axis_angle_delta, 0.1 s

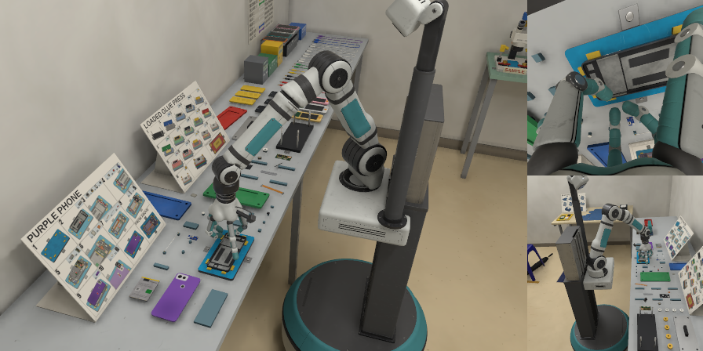R 444 319 40, 5 1 -100, 95 31 5, 22, tips 0 -19 133, 112 -36 130, 11 15 132, -12 15 133, -113 -37 129. Base. Camera 19 1341 1033, 23 -79 -57, -96 -29 1

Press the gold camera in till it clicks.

position: 0.2 0.5 -1.2; rotation: 0.19 -0.44 0.88 9.5; gripper: 2.3; index: 0.2 -0.1 -0.2; middle: 0.0 0.0 0.0; ring: 0.0 0.0 0.0; little: 0.0 0.0 0.0
base: 0.0 0.0 0.0
